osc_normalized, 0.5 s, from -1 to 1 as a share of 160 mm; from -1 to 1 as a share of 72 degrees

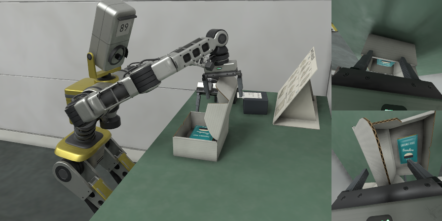R 535 -15 222, 15 1 -99, -99 -2 -15, 110. L 436 138 85, 1 -58 -81, 100 1 0, 76. Base. Camera 750 -1189 661, -33 86 -39, 94 34 -4

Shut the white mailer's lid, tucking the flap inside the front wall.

[-0.232, -0.005, 0.024, -0.001, 0.044, 0.001, -1.00, 0.001, -0.003, 0.000, 0.000, 0.000, 0.000, -0.38, 0.000, 0.000, 0.000]
